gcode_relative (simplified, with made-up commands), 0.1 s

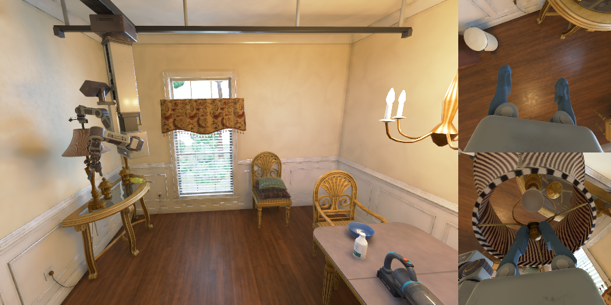R 223 -563 819, 0 0 -100, -10 -99 0, 15. L 293 -15 498, 10 -31 -95, -96 -27 -2, 72. Base. Camera 568 1707 1006, -70 -68 -24, -69 72 -2

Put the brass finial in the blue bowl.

T1 G91 G1 X-0.1 Y0.6 Z0.1 A0.1 B0.0 C11.9 S0.3
